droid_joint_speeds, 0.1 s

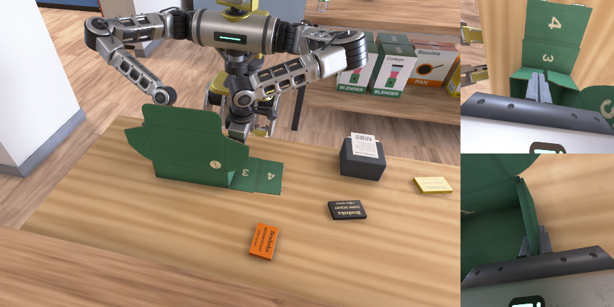R joints 101 34 -123 114 -121 57 -93, 462 -122 22, 42 4 -91, 10 -99 0, 10. L joints 110 34 -116 103 -69 76 -28, 408 133 105, -13 -1 -99, 99 2 -14, 1. Torso joints 357. Base. Camera 1070 307 711, -69 -22 -68, -31 95 0

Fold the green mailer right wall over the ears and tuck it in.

[0.00, 0.00, 0.00, 0.00, 0.00, 0.00, 0.01, 0.93, 0.11, 0.51, 0.02, 0.25, -0.17, 0.17, -0.83, 1.00, 0.001, 0.000, 0.000, 0.00]
